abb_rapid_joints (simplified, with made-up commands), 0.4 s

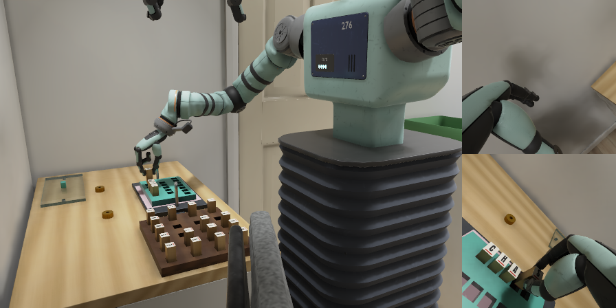R joints 18 50 -27 111 49 -81 68, 466 -285 56, 0 0 -100, 100 -4 0, 4, tips 13 28 104, 14 52 105, 6 38 53. L joints 89 82 -59 110 109 -95 80, 498 266 402, 0 0 -100, -100 0 0, 81, tips 13 10 103, 18 -89 104, 3 -90 105. Torso joints 308. Base. Camera 638 671 350, -39 -89 -25, -92 40 -1
T_ROB_R: MoveAbsJ [18.3,49.9,-26.7,111.4,49.4,-81.3,67.9], v10, fine, tool0;
T_ROB_R: g_MoveTo 3.8;
T_ROB_R: Set_thumb [12.9,28.2,104.3];
T_ROB_R: Set_index [13.7,51.5,105.3];
T_ROB_R: Set_middle [5.6,37.6,52.6];
T_ROB_L: MoveAbsJ [89.4,81.8,-59.4,110.3,109.5,-94.7,80.0], v10, fine, tool0;
T_ROB_L: g_MoveTo 80.6;
T_ROB_L: Set_thumb [12.7,10.3,103.3];
T_ROB_L: Set_index [17.8,-89.0,104.3];
T_ROB_L: Set_middle [3.4,-89.5,105.2];
Set_torso [308.5];
Set_base [0.0,0.0,0.0];

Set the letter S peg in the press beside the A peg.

T_ROB_R: MoveAbsJ [15.7,48.3,-28.1,111.5,41.1,-77.9,68.0], v50, fine, tool0;
T_ROB_R: g_MoveTo 0.0;
T_ROB_R: Set_thumb [14.0,41.0,100.3];
T_ROB_R: Set_index [15.4,38.8,101.0];
T_ROB_R: Set_middle [5.6,37.1,53.2];
T_ROB_L: MoveAbsJ [89.4,81.8,-59.4,110.2,109.4,-94.7,80.0], v10, fine, tool0;
Set_base [0.2,0.0,0.0];
